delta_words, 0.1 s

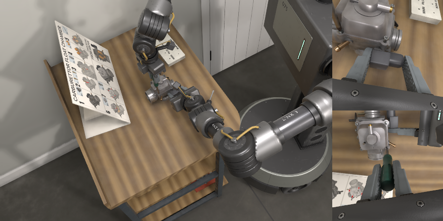R -167 1016 722, 0 100 0, 63 0 -78, 18. L -97 1156 740, -40 58 71, 87 0 49, 50. Base. Camera 1989, -10 86 49, 99 12 0

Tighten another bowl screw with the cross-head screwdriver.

R right 1 down 1 away 1 cw 7 close 3 L right 0 tipaway 0 close 9
